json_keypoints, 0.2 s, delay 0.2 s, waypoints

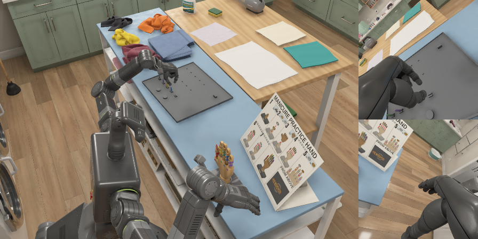R 411 -399 323, 0 0 -100, 100 0 0, 96, tips 15 -12 123, 21 106 124, 4 106 125, -13 107 122, -28 104 102. L 413 530 144, 10 2 -99, -95 -29 -10, 4, tips 15 -33 125, 15 -61 126, 6 -44 74, -10 -41 66, -22 -39 59. Base. Camera 146 -986 1296, 14 72 -68, 97 -24 -5
{"right": {"points": [411.0, -399.4, 442.8, 353.4, -399.2, 322.6, 469.4, -399.2, 322.9], "thumb": [15.0, -12.1, 123.1], "index": [21.1, 105.7, 124.2], "middle": [4.0, 106.3, 125.3], "ring": [-12.5, 106.7, 121.6], "little": [-28.1, 104.4, 102.2]}, "left": {"points": [400.8, 526.9, 263.5, 401.3, 526.0, 142.8, 424.5, 533.2, 145.4], "thumb": [15.0, -32.7, 124.6], "index": [15.4, -60.8, 125.6], "middle": [6.4, -43.5, 73.9], "ring": [-10.3, -40.5, 65.6], "little": [-21.8, -38.6, 59.5]}, "base": [0.0, 0.0, 0.000]}

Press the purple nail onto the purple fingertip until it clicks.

{"right": {"points": [411.2, -399.0, 442.8, 352.9, -399.0, 322.9, 468.9, -399.0, 322.7], "thumb": [14.9, -12.0, 123.1]}, "left": {"points": [391.2, 575.5, 252.0, 398.4, 575.8, 131.6, 421.3, 581.6, 135.4], "thumb": [15.0, -32.2, 123.6], "index": [15.4, -61.5, 124.9], "middle": [5.8, -42.2, 72.7], "ring": [-10.3, -40.6, 65.4], "little": [-21.5, -38.6, 59.5]}, "base": [-0.1, -0.1, 0.000]}
